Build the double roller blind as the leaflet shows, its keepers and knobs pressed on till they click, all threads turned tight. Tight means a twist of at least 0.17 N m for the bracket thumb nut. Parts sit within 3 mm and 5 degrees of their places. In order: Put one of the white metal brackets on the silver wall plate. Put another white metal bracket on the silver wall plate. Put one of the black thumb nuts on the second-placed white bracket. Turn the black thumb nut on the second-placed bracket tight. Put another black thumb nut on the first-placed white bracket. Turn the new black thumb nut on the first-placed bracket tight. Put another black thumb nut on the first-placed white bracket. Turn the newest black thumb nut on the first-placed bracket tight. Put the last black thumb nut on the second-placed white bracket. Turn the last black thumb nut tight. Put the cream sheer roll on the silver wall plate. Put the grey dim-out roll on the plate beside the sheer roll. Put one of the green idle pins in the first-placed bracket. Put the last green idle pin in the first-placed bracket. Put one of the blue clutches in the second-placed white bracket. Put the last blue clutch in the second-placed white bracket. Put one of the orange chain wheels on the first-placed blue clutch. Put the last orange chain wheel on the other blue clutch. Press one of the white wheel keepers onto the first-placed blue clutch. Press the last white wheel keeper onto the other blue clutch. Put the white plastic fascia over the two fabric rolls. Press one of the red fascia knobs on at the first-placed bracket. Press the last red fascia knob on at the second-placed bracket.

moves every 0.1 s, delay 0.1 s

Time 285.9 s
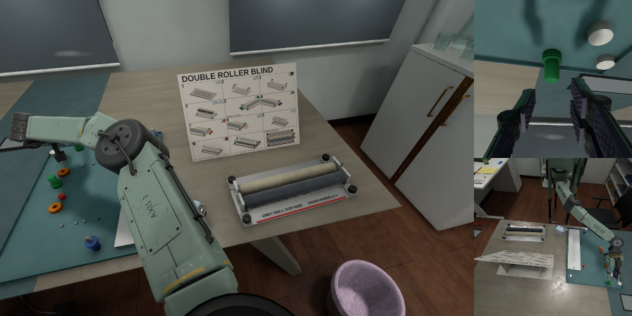C545 R356623406467567567410500456038e457566327 E502545

R500502502
R497506508
R494511514
R495515512
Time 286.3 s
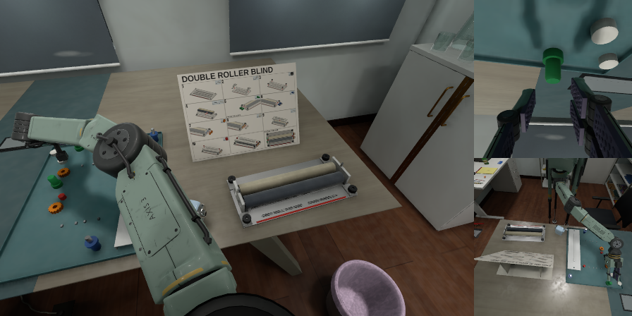C545 R355625409467567567410500456038e453570326 E502545

R497516507
R499515503
R499515501
R499513500
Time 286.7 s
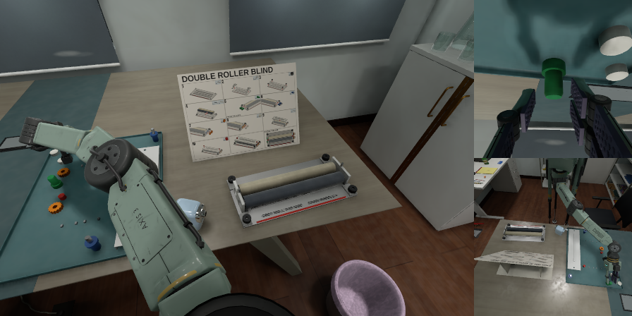C545 R354631411467567567410500456038e450575323 E502545

R500512500
R501507500
hold
hold
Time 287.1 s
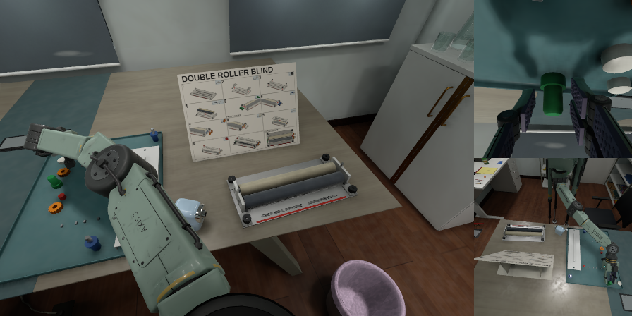C545 R354635411467567567410500456038e450577323 E502545

R500500500500500500462
hold
hold
hold
hold
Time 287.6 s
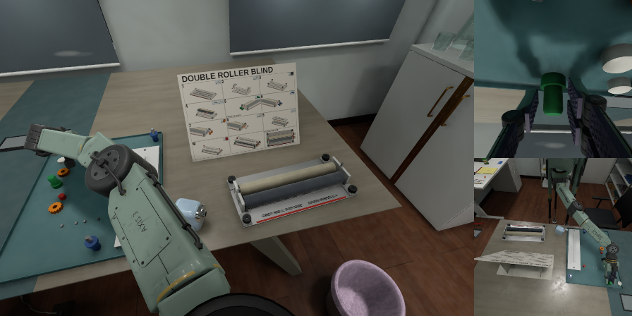C545 R354635411467567567410500456024e450577323 E502545

hold
hold
hold
hold
